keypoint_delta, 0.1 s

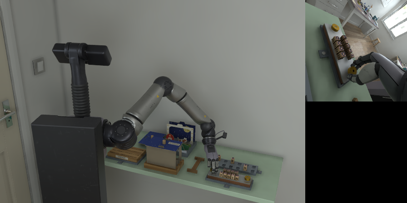R 267 873 1376, 1 100 1, 5 1 -100, 19, tips 12 22 104, 20 52 106, 5 54 104, -9 36 46. Base. Camera 917, 0 36 93, 100 1 0

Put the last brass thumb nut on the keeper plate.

R500500501503500484497500515t503512497i499494498m500497499r500500500 B500500500
